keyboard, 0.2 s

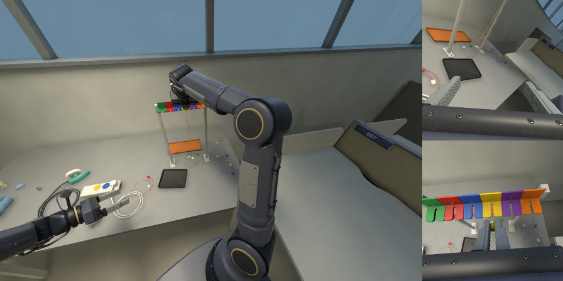R -123 330 621, -13 79 60, 98 0 21, 8. L -372 561 281, 68 32 66, 73 -42 -54, 110. Camera 814, 0 66 75, 100 0 0

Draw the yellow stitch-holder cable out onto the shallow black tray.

R> a2 s29 k1 q1 j1 x7
